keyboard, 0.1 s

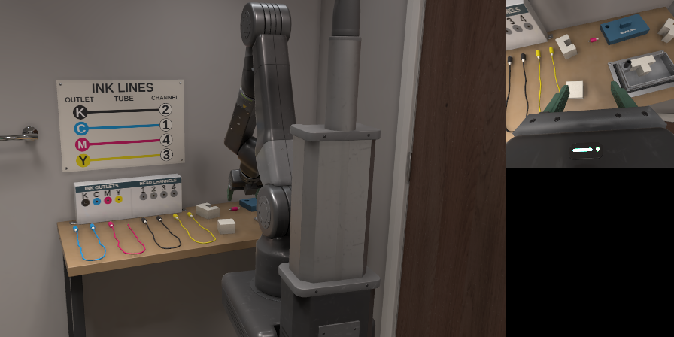R -22 441 1531, -16 72 67, 97 -2 26, 79. Base. Camera 569, 0 23 97, 100 -2 0

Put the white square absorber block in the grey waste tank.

> a4 f2 s3
